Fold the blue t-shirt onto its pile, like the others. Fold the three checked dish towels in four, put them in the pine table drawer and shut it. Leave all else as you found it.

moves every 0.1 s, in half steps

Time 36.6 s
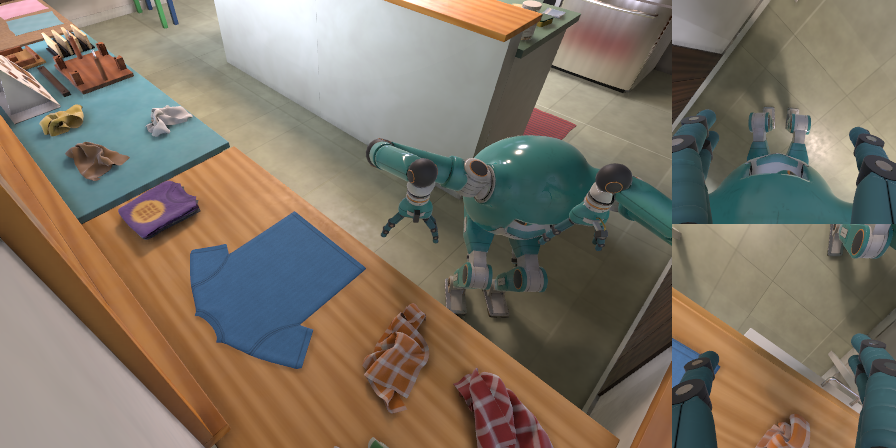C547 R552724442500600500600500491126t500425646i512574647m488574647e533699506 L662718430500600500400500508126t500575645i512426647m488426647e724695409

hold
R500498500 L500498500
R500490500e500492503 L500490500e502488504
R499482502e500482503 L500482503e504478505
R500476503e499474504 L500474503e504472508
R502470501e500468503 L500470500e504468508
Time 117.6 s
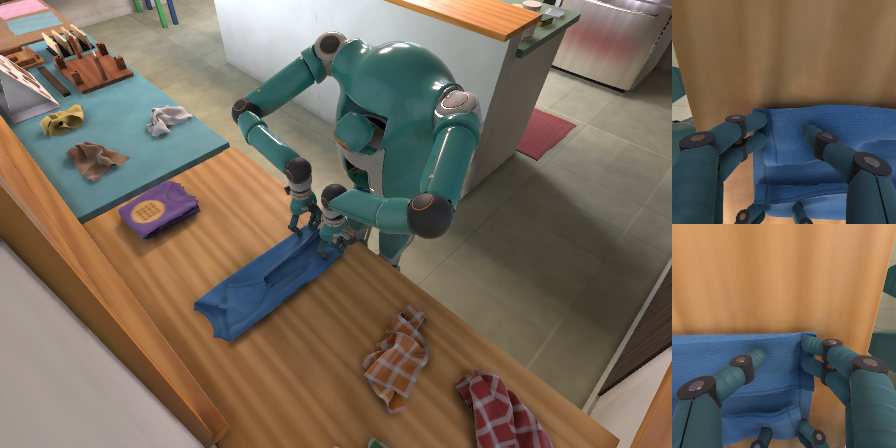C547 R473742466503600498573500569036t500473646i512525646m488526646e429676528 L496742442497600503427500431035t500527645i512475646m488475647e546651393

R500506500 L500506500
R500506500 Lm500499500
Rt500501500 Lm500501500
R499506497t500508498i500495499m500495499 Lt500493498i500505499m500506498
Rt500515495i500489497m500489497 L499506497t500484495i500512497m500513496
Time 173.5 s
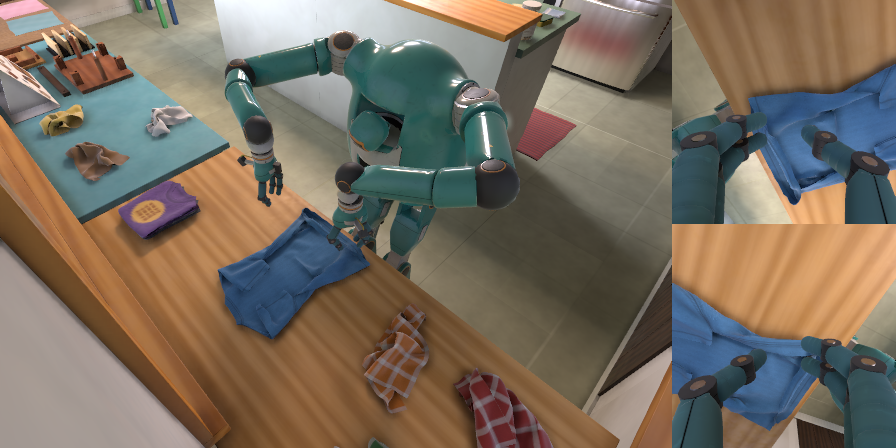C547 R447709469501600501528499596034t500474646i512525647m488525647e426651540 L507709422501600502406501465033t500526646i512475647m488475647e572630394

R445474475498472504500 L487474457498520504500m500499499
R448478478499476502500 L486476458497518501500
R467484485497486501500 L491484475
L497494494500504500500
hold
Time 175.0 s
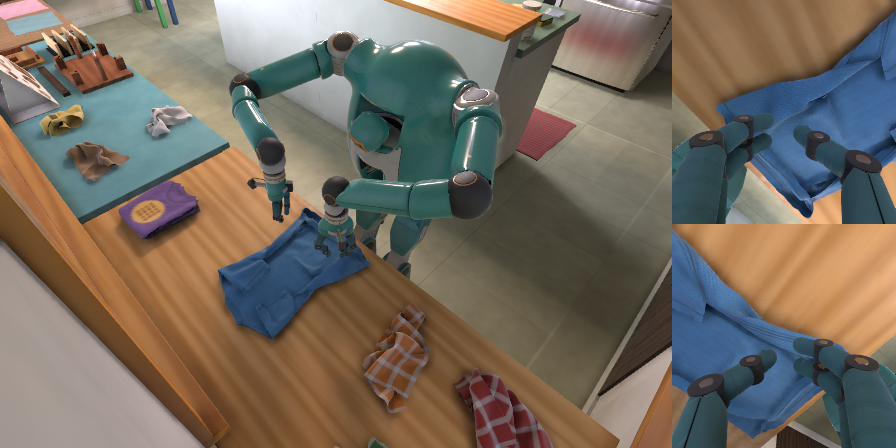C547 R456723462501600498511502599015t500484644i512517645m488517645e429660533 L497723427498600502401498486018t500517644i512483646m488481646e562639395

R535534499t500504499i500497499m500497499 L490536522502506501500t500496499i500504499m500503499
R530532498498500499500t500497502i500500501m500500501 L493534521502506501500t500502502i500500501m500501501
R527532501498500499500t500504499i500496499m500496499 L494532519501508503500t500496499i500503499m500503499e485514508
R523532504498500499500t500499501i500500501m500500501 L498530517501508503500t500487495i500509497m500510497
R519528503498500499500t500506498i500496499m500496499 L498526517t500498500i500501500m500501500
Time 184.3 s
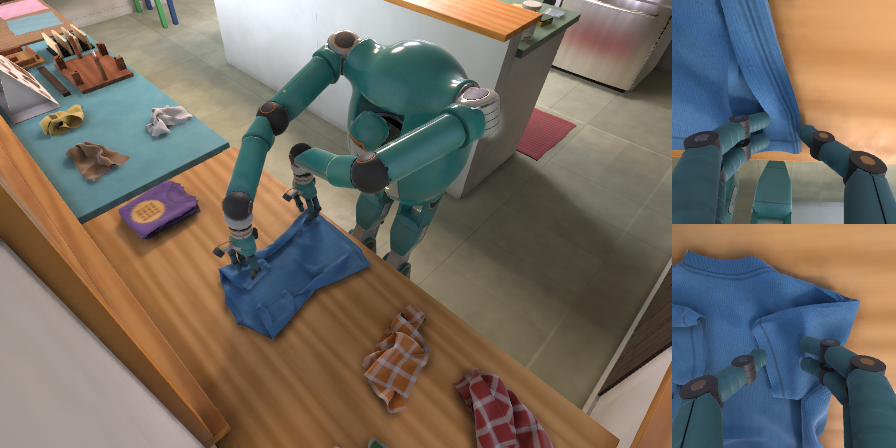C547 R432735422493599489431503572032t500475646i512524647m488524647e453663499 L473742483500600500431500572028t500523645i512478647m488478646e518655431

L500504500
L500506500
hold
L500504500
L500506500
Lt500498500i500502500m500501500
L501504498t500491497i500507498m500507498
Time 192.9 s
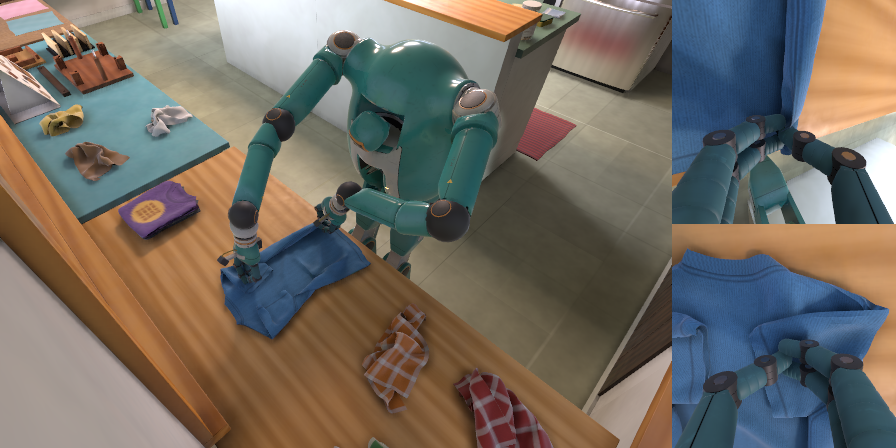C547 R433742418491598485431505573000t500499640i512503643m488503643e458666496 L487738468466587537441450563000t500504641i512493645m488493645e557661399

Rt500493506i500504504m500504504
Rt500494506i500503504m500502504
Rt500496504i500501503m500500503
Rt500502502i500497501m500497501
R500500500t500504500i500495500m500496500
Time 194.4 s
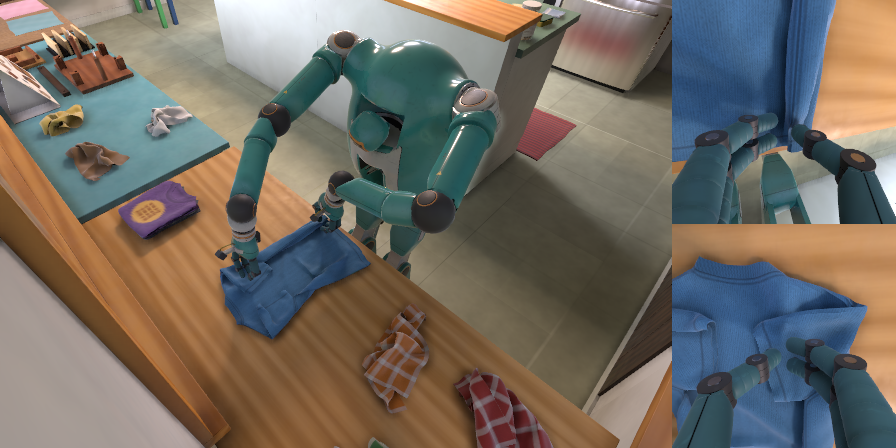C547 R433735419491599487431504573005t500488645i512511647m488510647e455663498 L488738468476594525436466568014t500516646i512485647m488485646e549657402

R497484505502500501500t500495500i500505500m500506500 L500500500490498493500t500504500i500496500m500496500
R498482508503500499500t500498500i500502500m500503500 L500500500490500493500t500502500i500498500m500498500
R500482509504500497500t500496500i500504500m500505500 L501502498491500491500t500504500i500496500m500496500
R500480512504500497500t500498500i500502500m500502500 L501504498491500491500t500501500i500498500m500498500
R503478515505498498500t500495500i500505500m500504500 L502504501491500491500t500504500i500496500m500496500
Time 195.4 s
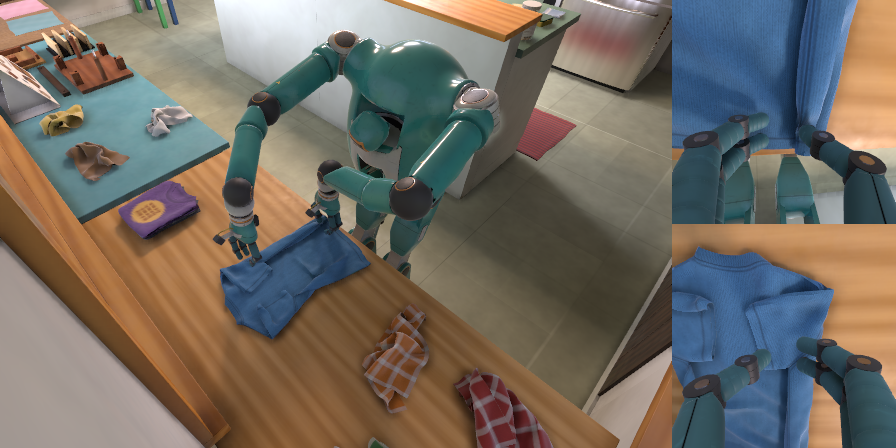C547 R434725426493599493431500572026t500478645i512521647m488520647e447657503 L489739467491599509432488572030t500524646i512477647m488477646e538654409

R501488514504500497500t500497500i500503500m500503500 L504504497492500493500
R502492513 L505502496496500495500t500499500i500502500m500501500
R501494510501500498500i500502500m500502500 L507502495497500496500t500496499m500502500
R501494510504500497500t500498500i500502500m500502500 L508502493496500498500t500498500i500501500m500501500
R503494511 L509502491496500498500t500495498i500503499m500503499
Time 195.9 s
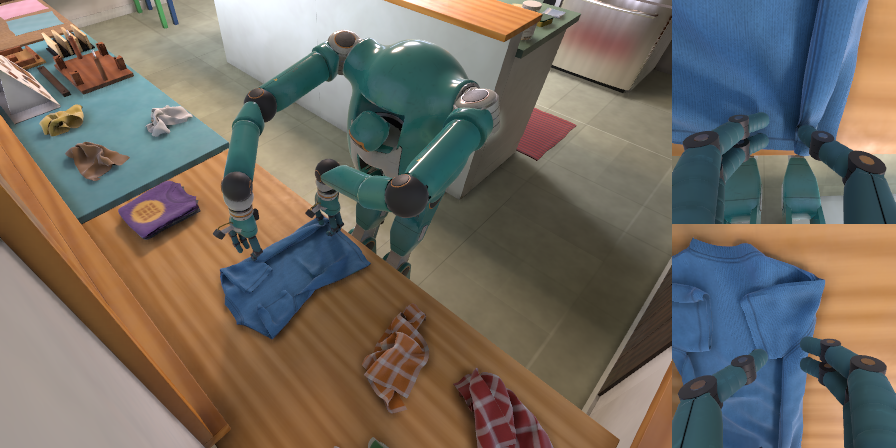C547 R434723429495600495431500573032t500475645i512524647m488524647e445656505 L491740466496600504431494572028t500522645i512477647m488477646e536653410

R504494509501500498500m500502500 L509502491497500496500t500499500i500501500m500501500
R502496508501500498500i500501500m500501500 L510502490496500495500t500497500i500502500m500502500
R502496508502500496500t500499500i500501500m500501500 L510502490t500490497i500508498m500508498
R504498509m500501500 L510502490497500496500t500499500i500503500m500503500
R506498510503500499500 L513502489497500496500t500494498i500505499m500505499
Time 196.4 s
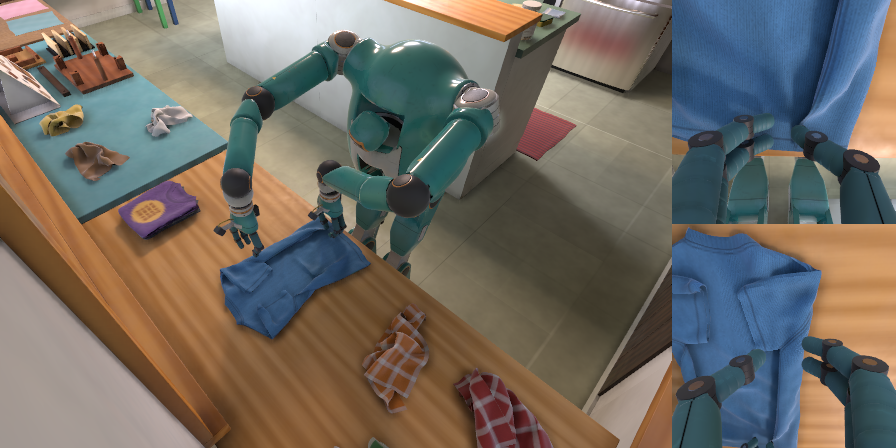C547 R435722431497600496431500572035t500473645i512526647m488526647e443656507 L493740463499600501431498572015t500515643i512483645m488483645e537652409

R507500508503500499500 L511500488496500498500t500504502i500498501m500498501
R508500507502500496500 L510500490t500499500i500501500m500501500
R509500509 L510500490t500503502i500499501m500498501e506490494
R510500510503500499500 L510500490t500498500i500502500m500501500
R510500510503500499500 L511498488t500501501i500499501m500499501
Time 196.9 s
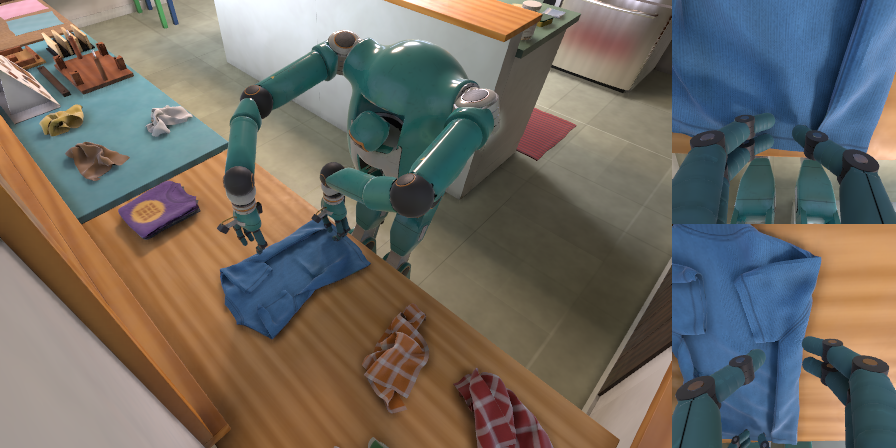C547 R437722434498600498431500573036t500473645i512526647m488526647e442656509 L496741460500600500431500572017t500517645i512483646m488482646e539651407

R510500507 L511500488t500496499i500503500m500502500
R508500507502500496500 L512500486t500500501i500500501m500500501
R506500506 L515500485t500499500i500501500m500501500
R503500504 L516496484
L516490479t500501500
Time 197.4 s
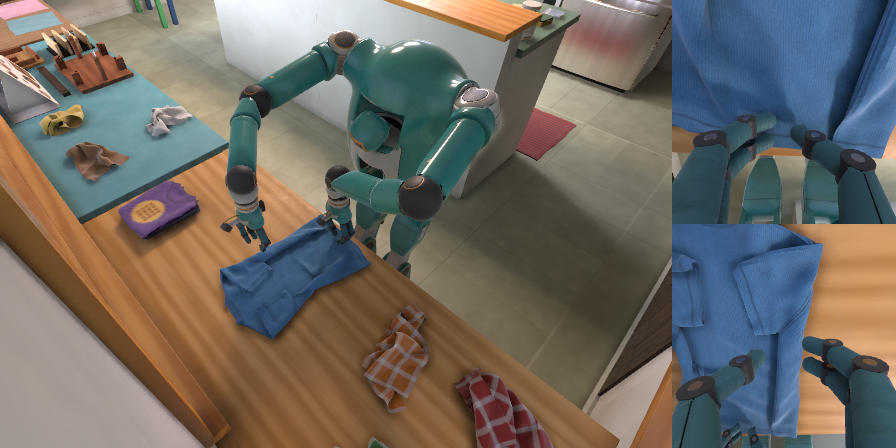C547 R440722436500600500431500573036t500473645i512526647m488526647e441656510 L500740456500600500431500573014t500515645i512484647m488483647e543650404

L517482473t500504500i500498500m500499500
L519476469t500503500
L519474465t500504500i500496500m500497500
L520474463t500502500i500498500m500499500
L520478463t500504500i500497500m500497500
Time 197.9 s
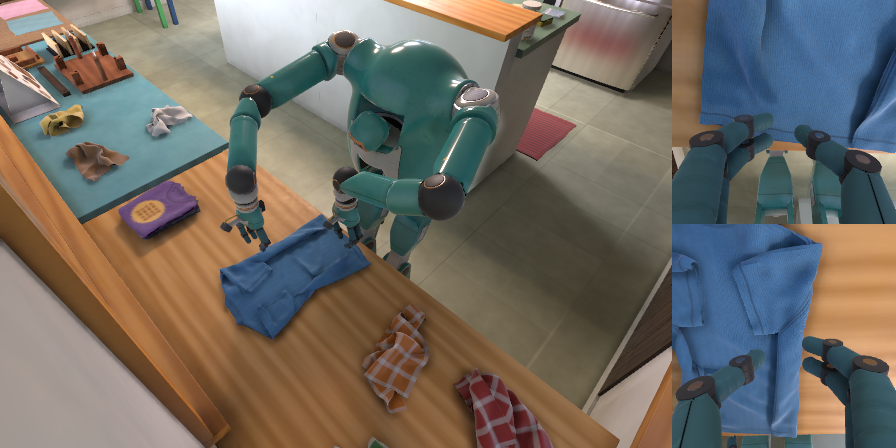C547 R440722436500600500431500573036t500473645i512526647m488526647e441656510 L505734447499600500431500572021t500519645i512481647m488481647e552644399

L521484466
L519492465t500502500
L519498465i500499500
L520506468i500499500
L520510468
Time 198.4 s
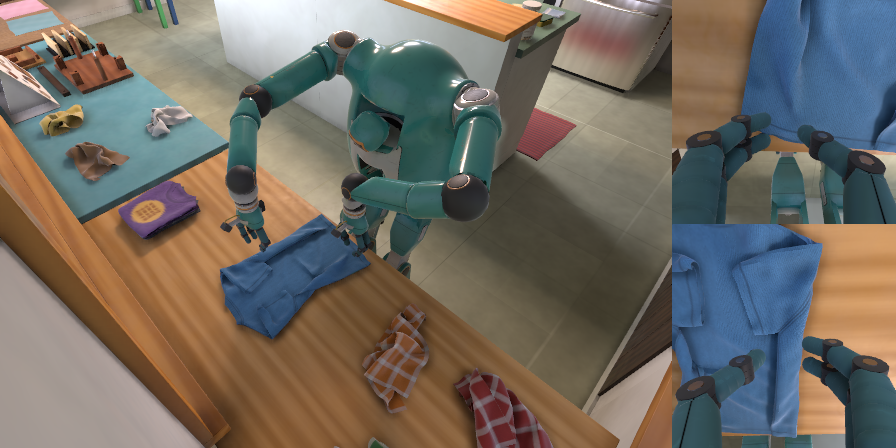C547 R440722436500600500431500573036t500473645i512526647m488526647e441656510 L511732438500600500431500573026t500522645i512479647m488479647e562641395

L518514467
L516516466e523498495
L512514477
hold
hold
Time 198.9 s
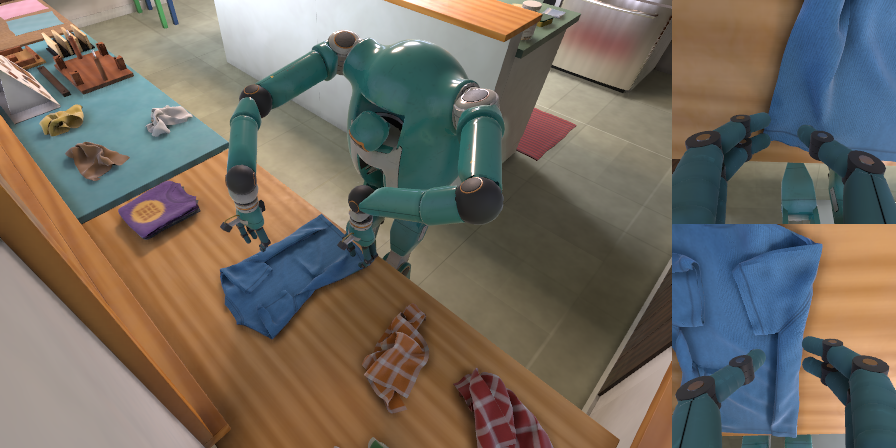C547 R440721436500600500431500573036t500473645i512526647m488526647e441656510 L514735431500600500431500572026t500522645i512479647m488479647e568641394

hold
L500508504
L501516507
L502520508
L501518510
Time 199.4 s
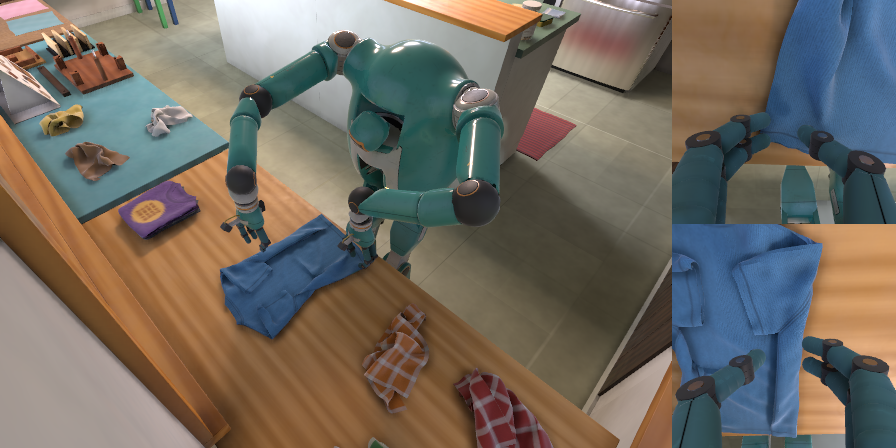C547 R440722436500600500431500573036t500473645i512526647m488526647e441656510 L515738433500600500431500573026t500522645i512479647m488479647e566643394

L501520510
L502518508
L500512504
L500504500
hold
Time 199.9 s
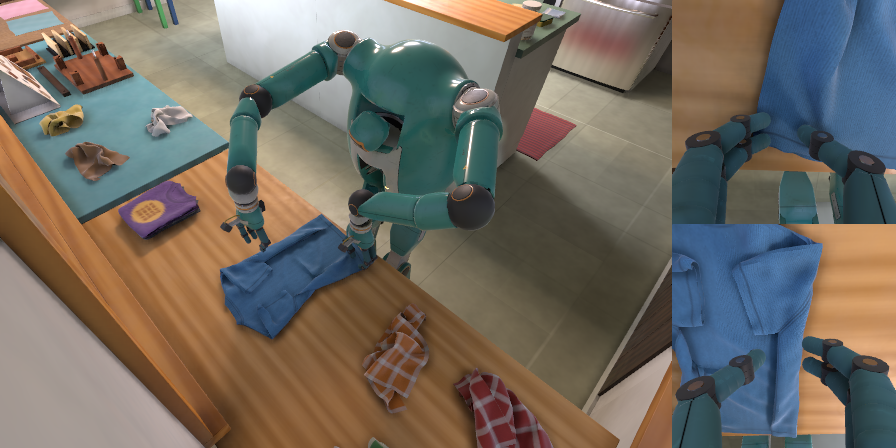C547 R440722436500600500431500573036t500473645i512526647m488526647e441656510 L515742434500600500431500573026t500522645i512479647m488479647e565646394

hold
L500500500
L500502500
L500504500
L500506500
L500506500
hold
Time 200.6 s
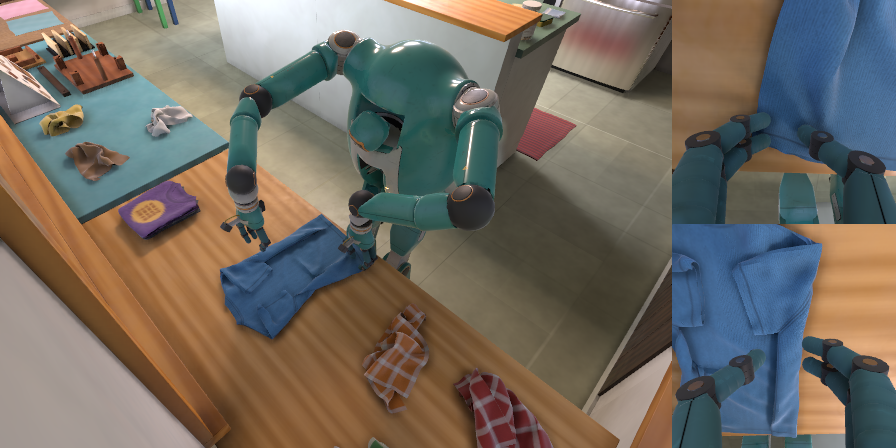C547 R440722436500600500431500573036t500473645i512526647m488526647e441656510 L515742434500600500431500572026t500522645i512479647m488479646e565646394

L500506500i500501500
L499504502t500494498i500505499m500504499
L498504504t500487496i500511497m500510497
Lt500478491i500517494m500517494
L498504504t500475488i500521492m500520492
L498502504t500483491m500515494
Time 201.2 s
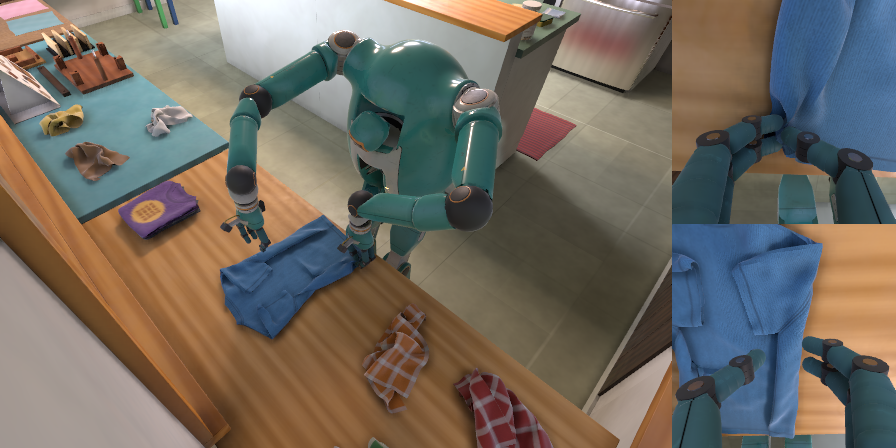C547 R440722436500600500431500573036t500473645i512526647m488526647e441656510 L514743435500600500431500572000t500506640i512491643m488492642e564647395

L498502504t500489495i500511496m500510497
L496502503t500491497i500509497m500508498
L496504503t500489495i500511496m500510497
Lt500488494i500512495m500512496
L498504504t500485492i500514494m500514494
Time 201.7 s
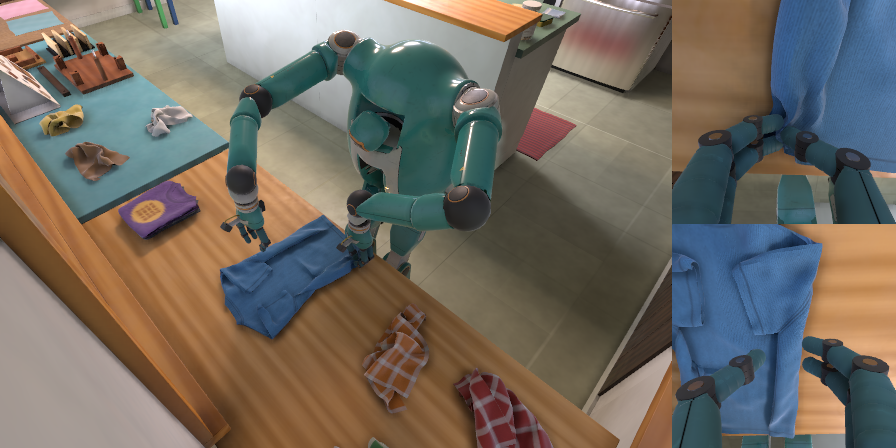C547 R440722436500600500431500573036t500473645i512526647m488526647e441656510 L514743435500600500431500573000t500506641i512492644m488492644e564647395

Lt500484492i500515494m500514494
L498504504t500483490i500516493m500515493
L498504504t500482489i500517492m500516492
L496504503t500481489i500518492m500517492
L496504503
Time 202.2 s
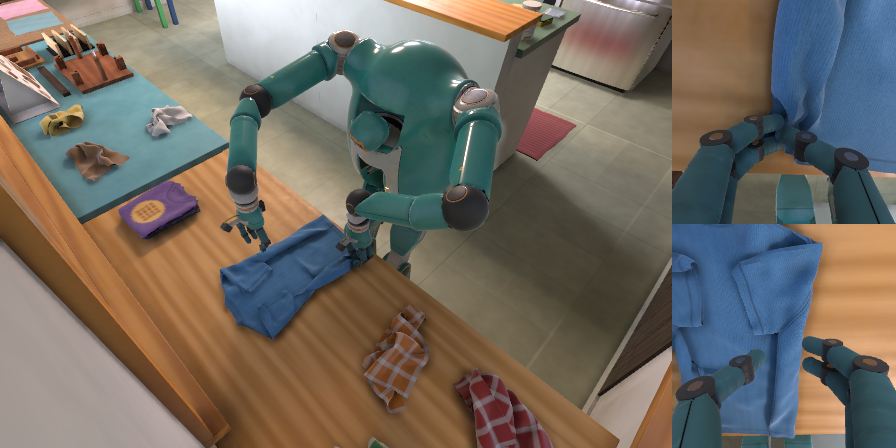C547 R440722436500600500431500573036t500473645i512526647m488526647e441656510 L513743436500600499431500573000t500505641i512492644m488493644e563648395

L496504503
L498504504m500517492
Li500518491
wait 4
Lm500517492
hold
hold
L499498502499500497500
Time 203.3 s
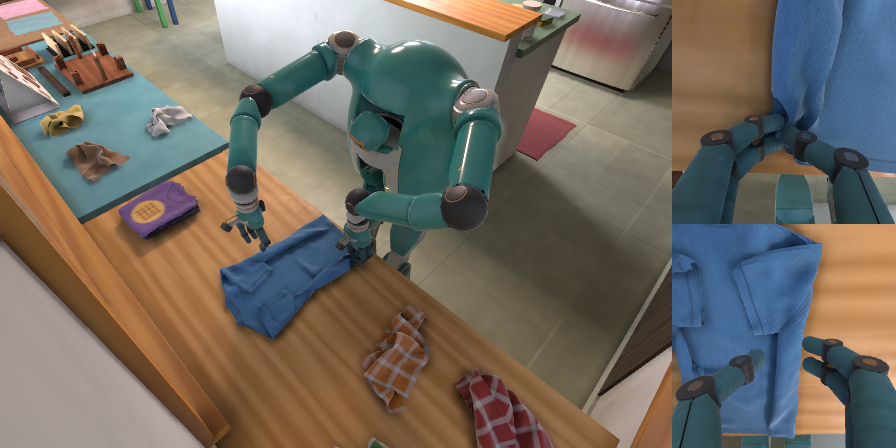C547 R440722436500600500431500573036t500473645i512526647m488526647e441656510 L513743436500600499431501573000t500505641i512492644m488493644e562648395

L498492504497500496500
L495488504497500496500t500480488i500518491
L495486504496500495500
L496486507496500495500m500517491
L495486509496500495500i500519491
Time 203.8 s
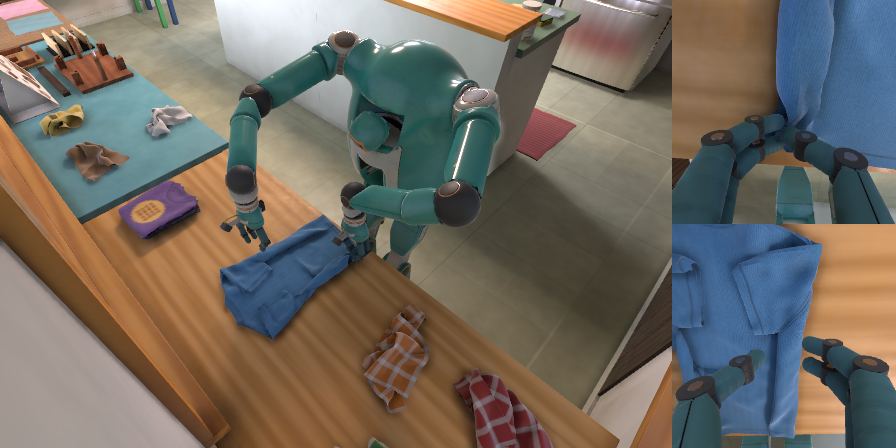C547 R439721436500600500431500573036t500473645i512526647m488526647e441656510 L512740438504600496431506572000t500505642i512492644m488493644e559646396

L494486511495500493500
L492484511491500491500
L489484517490500490500
L487484520490500490500
L486488522490500490500
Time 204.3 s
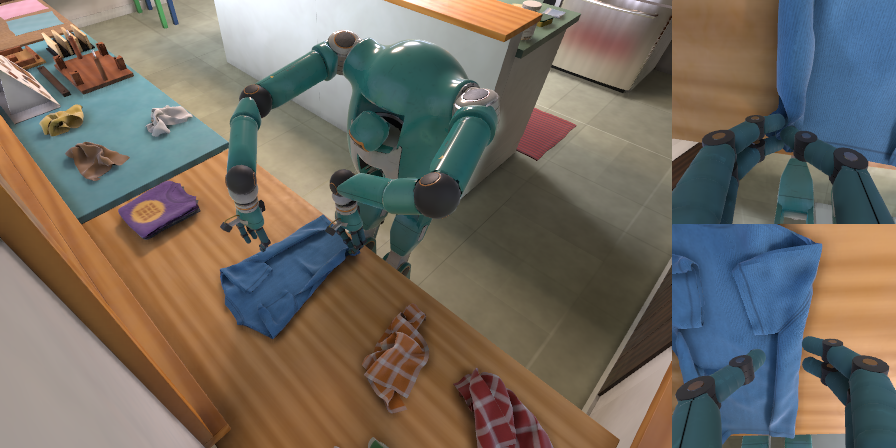C547 R439722436500600500431500573036t500473645i512526647m488526647e441656510 L509735442513598488432518572000t500505642i512493645m488494644e549644401

L486492522490500490500
L487496520491500491500
L487500520490500493500
L488504518489500492500
L488504518490500490500
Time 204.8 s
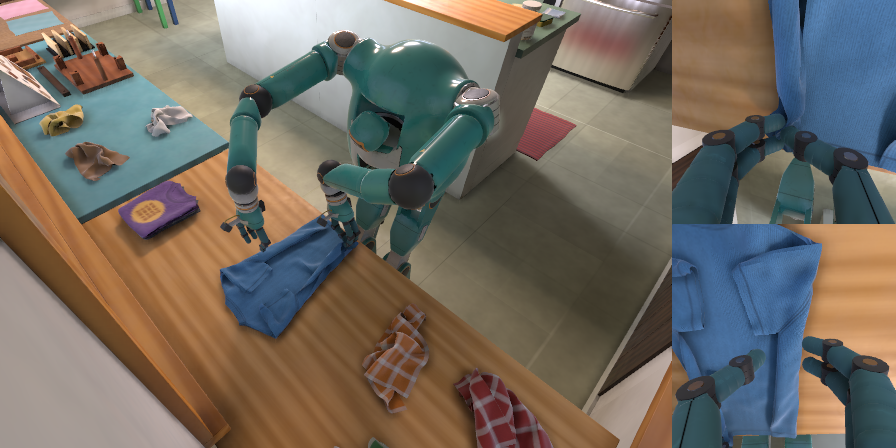C547 R440722436500600500431500573036t500473645i512526647m488526647e441656510 L506735447521595478434530569000t500505642i512493645m488494644e537645408

L488504518490500490500
L488506518490502493500
L490506518492502493500
L491506516494500494500
L491506513494500494500
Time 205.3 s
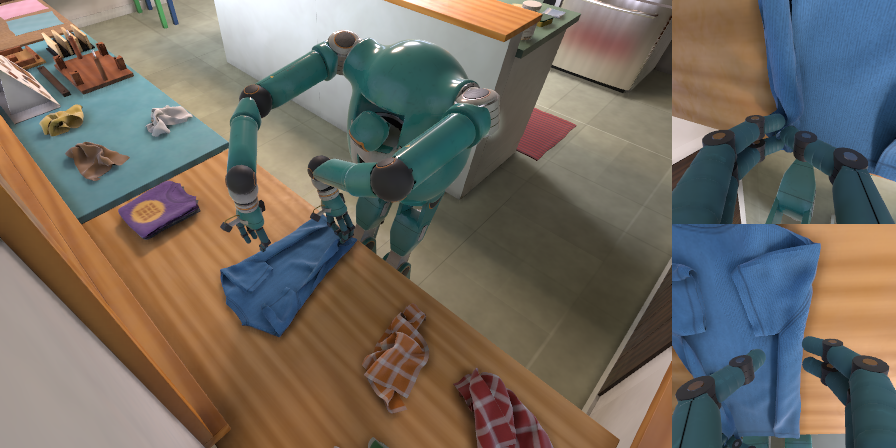C547 R440722436500600500431500573036t500473645i512526647m488526647e441656510 L503736451527592472437539567000t500505642i512493645m488494644e528647416

L492508511494500494500
L492510511494500494500
L494510511496500495500
hold
L499502502498500499500
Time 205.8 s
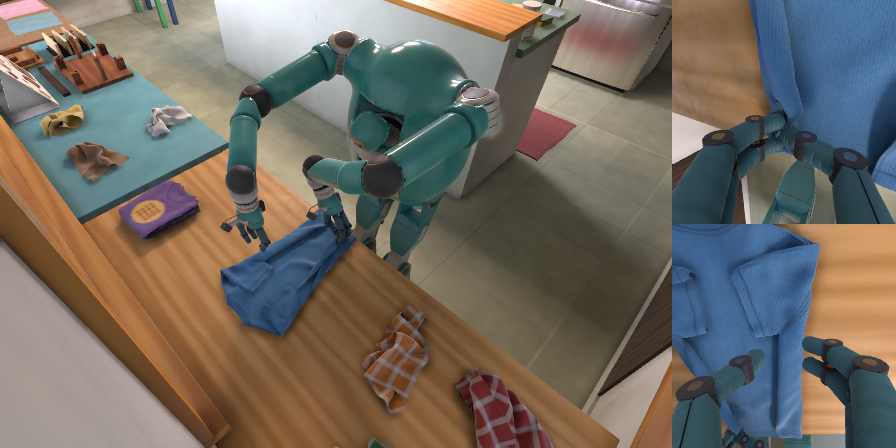C547 R439722436500600500431500573036t500473645i512526647m488526647e441656510 L502738454531589468439545565000t500505642i512493645m488494644e524650421

hold
hold
hold
L500498500503500504500t500481489i500517491m500516492
L500498500506500506500t500483490i500516492m500515493
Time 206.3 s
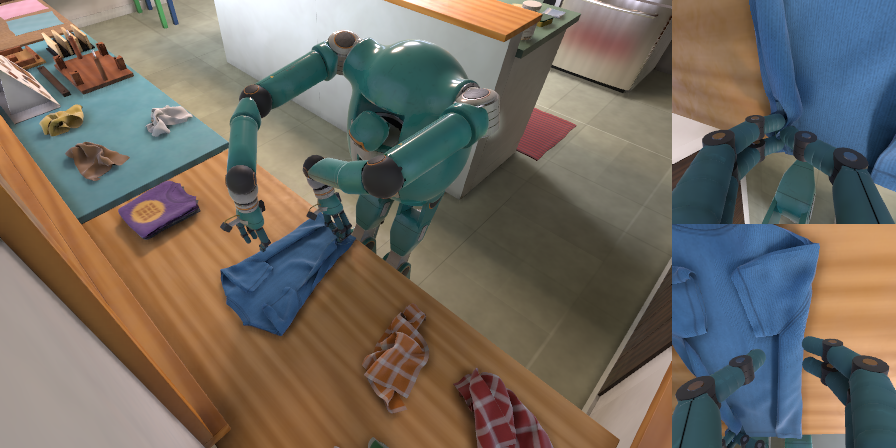C547 R439722436500600500431500573036t500473645i512526647m488526647e441656510 L502738454530590468438544566000t500505642i512493645m488494644e524650421

L500498500508500507500t500488494i500512495m500510496
L500498500508500507500t500500501i500502499m500501500
L500498500506500506500t500508503i500495501m500494502
L498500499506500506500t500511503i500492501m500491502
L500500500506500506500t500512503i500491502m500491502
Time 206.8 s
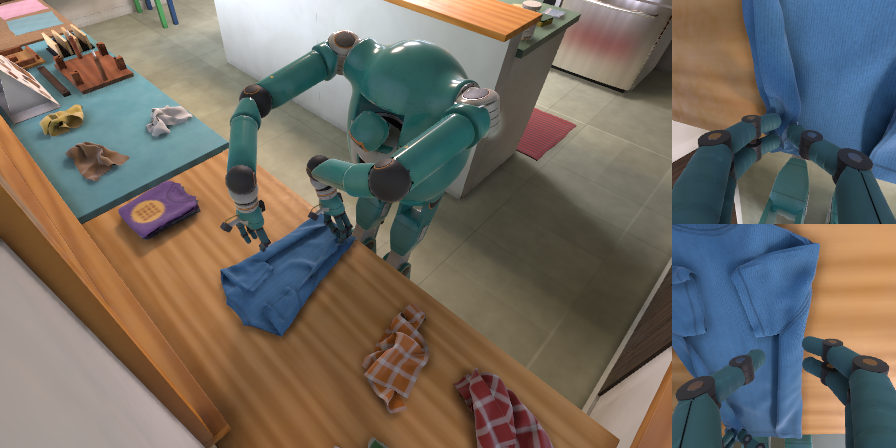C547 R439722436500600500431500573036t500473645i512526647m488526647e441656510 L501738454525593474436536568009t500513645i512487646m488487646e527649417

L500500500508500507500t500507501i500494501m500494501
L500500500507500508500
L500500500505500507500t500502500i500497500m500497500
L500500500508500507500
L500500500508500507500t500503500i500497500m500497500
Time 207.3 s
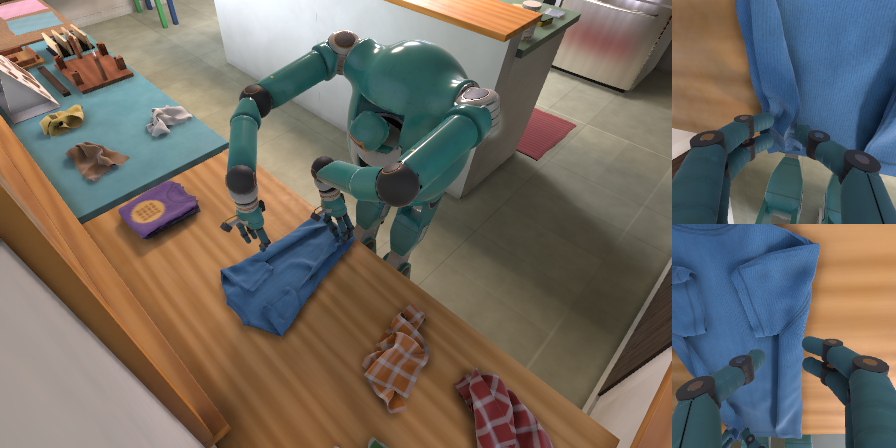C547 R439722436500600500431500573036t500473645i512526647m488526647e441656510 L501738454518596481434527570020t500519646i512482647m488482647e531648413

L500502500508500507500
L501502503508500507500t500503500i500497500m500497500
L501504503510500507500
L502504501509500509500t500503500i500497500m500497500
L502504501507500508500
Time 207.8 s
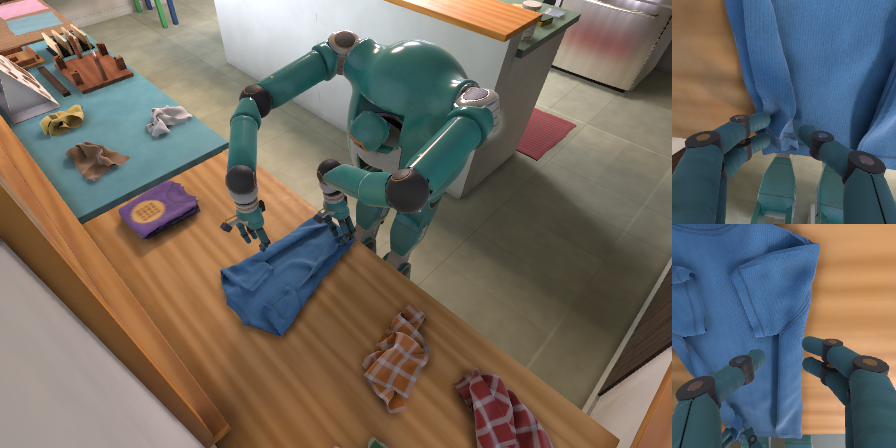C547 R440722436500600500431500573036t500473645i512526647m488526647e441656510 L501739454511599488432516572028t500523646i512478647m488478647e536649409

L501504503508500507500t500503500i500497500m500497500
L498504504510500507500m500497500
L499502502508500507500t500501500i500499500m500499500e515498490
L500502504506500506500t500499500
L497502505504500505500i500501500m500502500
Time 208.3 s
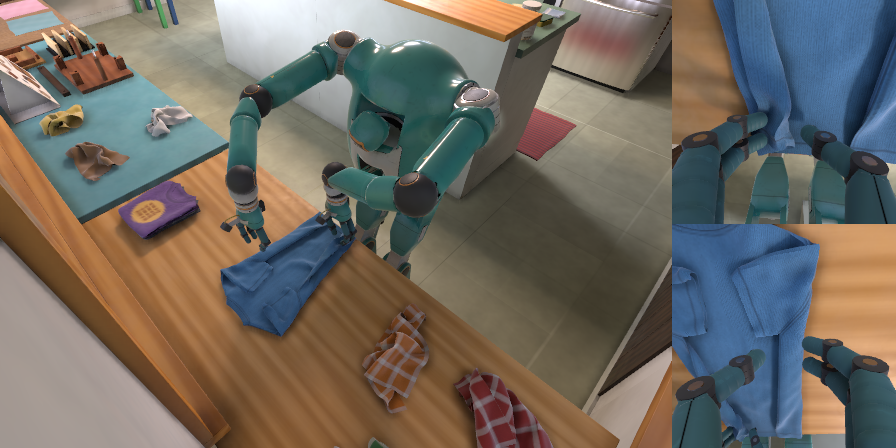C547 R439721436500600500431500573036t500473645i512526647m488526647e441656510 L501739456505600494432508573032t500525646i512476647m488476647e540649407

L496504507504500505500t500495499i500505499m500505499
L494502506t500497500i500503500m500503500
L493502508504500502500t500492498i500506498m500506498
L494502511505500503500t500498500i500502500m500502500
L494502511t500495499i500504499m500505499
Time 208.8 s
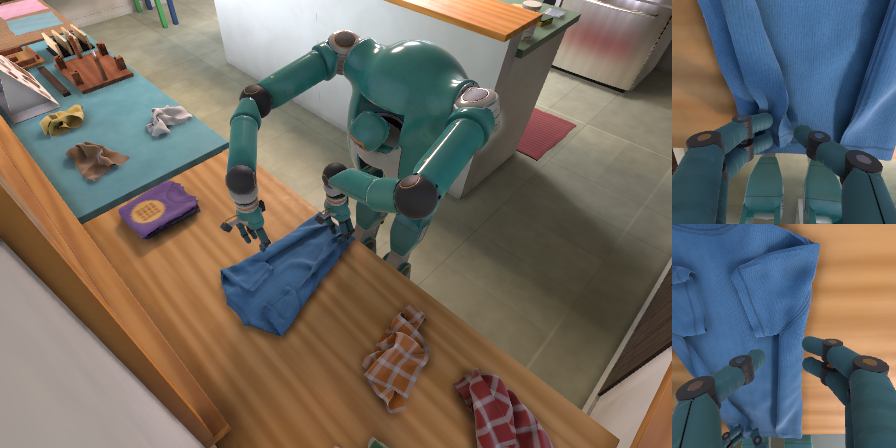C547 R440722436500600500431500573036t500473645i512526647m488526647e441656510 L499740458502600498432503573020t500519645i512481646m488481646e540651406

L493502510503500504500t500501501i500501501m500501501
L492502511503500504500t500496499i500503499m500503499
L493502510503500504500t500500501i500501501m500500501
L491500509t500496499i500503499m500503499
L490500510502500501500t500500501i500502501m500501501
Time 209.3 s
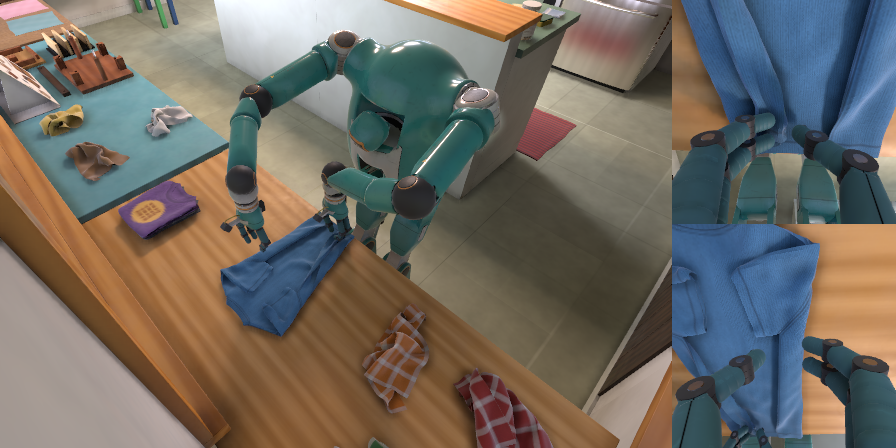C547 R440722436500600500431500573036t500473645i512526647m488526647e441656510 L497740461500600500431500573015t500516645i512484646m488484646e539652407

L489500512t500495499i500504499m500504499
L488500514t500500501i500502501m500501501
L489500512t500495499i500504499m500504499
L490500510t500500501i500501501m500501501
L493498508t500495499i500504499m500504499
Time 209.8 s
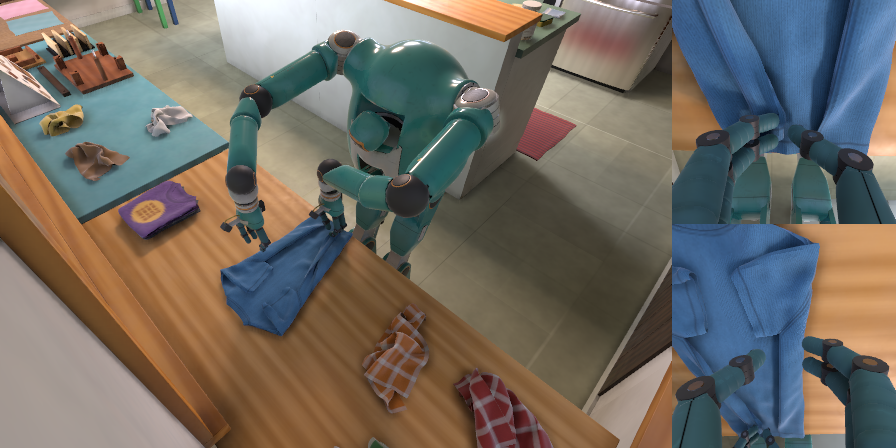C547 R439722436500600500431500573036t500473645i512526647m488526647e441656510 L494740464500600500431500573008t500513645i512487647m488487646e536653410

L495496504t500494497i500505498m500505498
L496492500t500496498i500503498m500503498
L495482493t500504500i500497500m500497500
L492470485t500509503i500493502m500493502
L491462479t500509503i500493502m500493502
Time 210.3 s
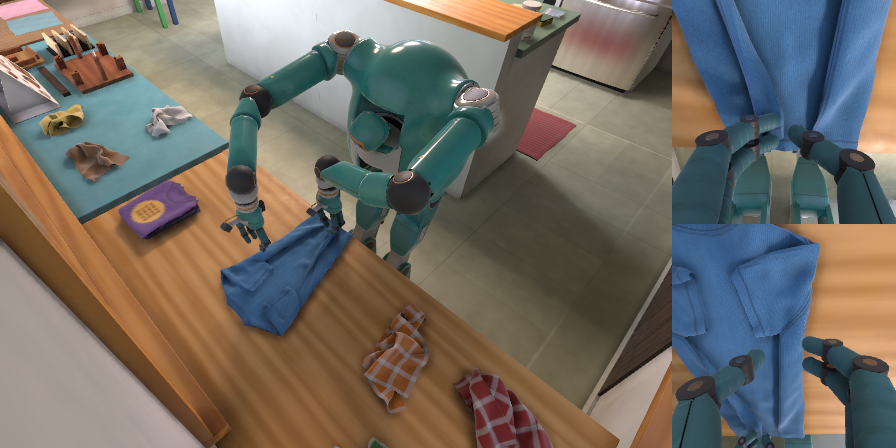C547 R440722436500600500431500573036t500473645i512526647m488526647e441656510 L492735462500600500431500573011t500514645i512486646m488486646e537650409

L489460478t500507501i500495501m500495501
L487462474t500505500i500496500m500496500
L489468469m500497500
L491474466t500503500i500497500m500497500
L494476460
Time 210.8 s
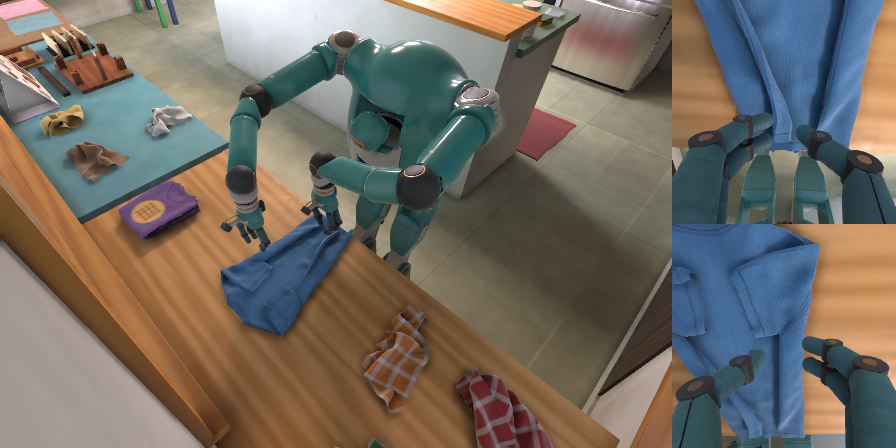C547 R439722436500600500431500573036t500473645i512526647m488526647e441656510 L490726454500600500432500573023t500521645i512481646m488481646e540644406

L496476452t500502500i500497500m500498500
L497476446i500498500m500498500
L499478440t500502500i500498500m500497500
L501478435m500498500e536478481
L504478429t500502500i500498500m500498500e537478482
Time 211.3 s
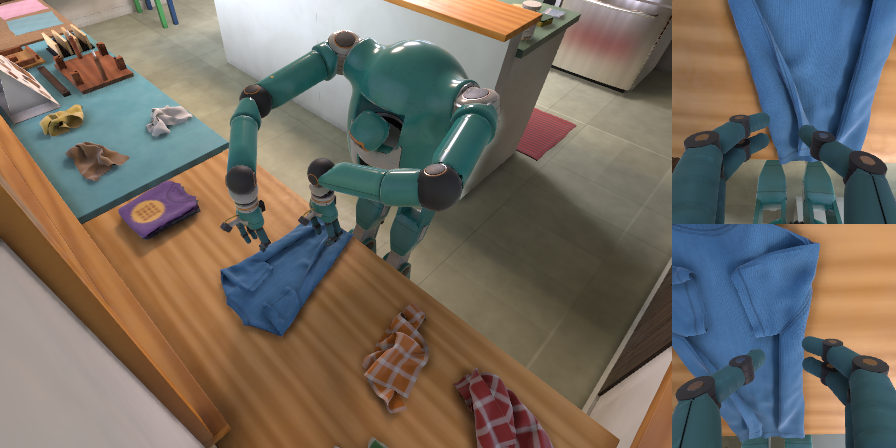C547 R440722436500600500431500573036t500473645i512526647m488526647e441656510 L490720438500600500432500573028t500523645i512478647m488478646e549639401

L505480423
L508482418t500502500i500497500m500498500
L509484412i500498500
L510486407t500503500i500498500m500497500
L511488401t500502500m500498500
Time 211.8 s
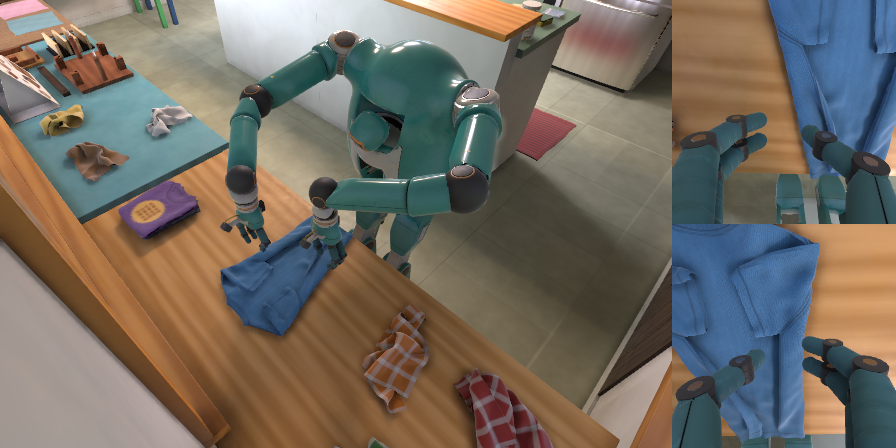C547 R440722436500600500431500573036t500473645i512526647m488526647e441656510 L492715414500600501432500573034t500526645i512475647m488475647e560636396

L510488406i500499500
L507492442
L502498480
hold
hold
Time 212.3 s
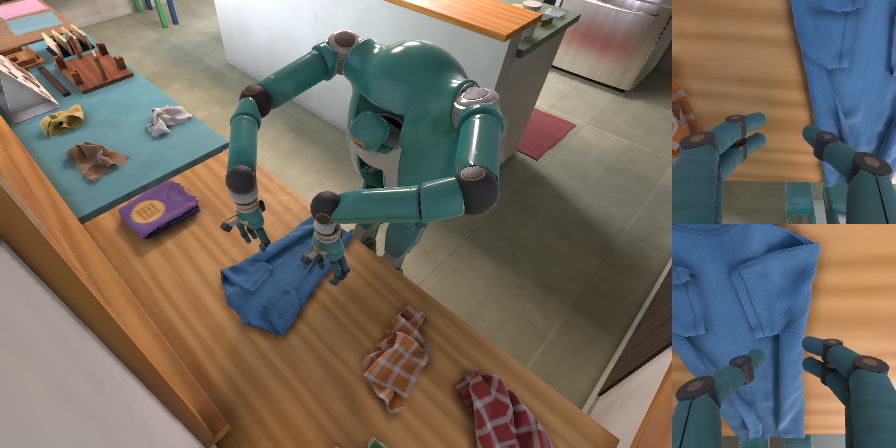C547 R439722436500600500431500573036t500473645i512526647m488526647e441656510 L493714404500600501432500573036t500527645i512474647m488474647e564636395

B501500500
B510501500
B524503500
B538505499
B546507499
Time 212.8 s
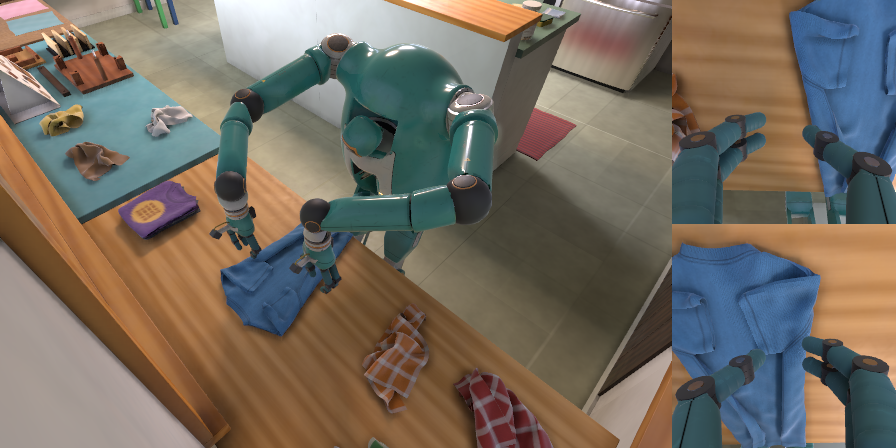C547 R432721427500600500431500573036t500473645i512526647m488526647e435656503 L486714395500600500432500573036t500527645i512474647m488474647e558636388

B545506499
L502498501 B534505500
B517502500
hold
hold
